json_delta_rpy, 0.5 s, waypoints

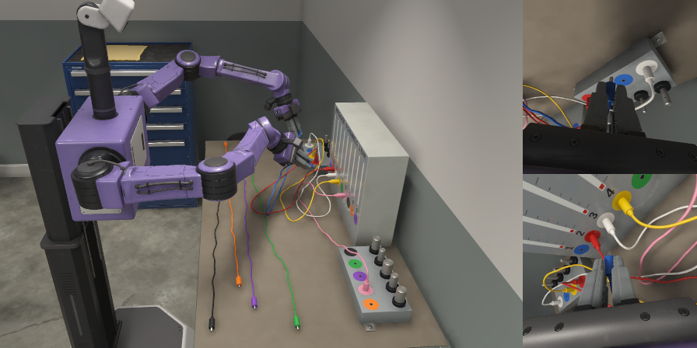R 646 88 980, 74 20 -64, -30 -76 -58, 12. L 655 366 959, 36 -26 -89, 76 64 12, 12. Base. Camera 382 -1207 1684, 8 87 -50, 100 -8 2

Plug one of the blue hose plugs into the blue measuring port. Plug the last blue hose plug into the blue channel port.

{"right": {"position": {"x": 48.8, "y": 68.1, "z": -30.2}, "rotation": {"roll": 7.1, "pitch": -7.5, "yaw": 14.3}, "grip": 0.00}, "left": {"position": {"x": 44.9, "y": -5.9, "z": -17.6}, "rotation": {"roll": -17.3, "pitch": -6.4, "yaw": 8.9}, "grip": 0.00}, "base": {"forward": 0.1, "left": 0.0, "turn_left": 0.0}}
